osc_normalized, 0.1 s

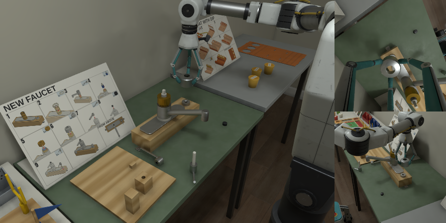R 589 -335 177, 1 0 -100, -49 87 0, 52, tips 0 -31 198, 27 17 199, -29 17 199. Base. Camera -18 521 718, 53 -64 -56, -77 -64 0

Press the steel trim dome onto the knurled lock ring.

[-0.004, 0.133, 0.068, 0.000, 0.000, 0.000, 0.58, 0.000, 0.000, 0.000, 0.000, 0.000, 0.000, 0.000, 0.000, 0.000, 0.000, 0.000, 0.000]
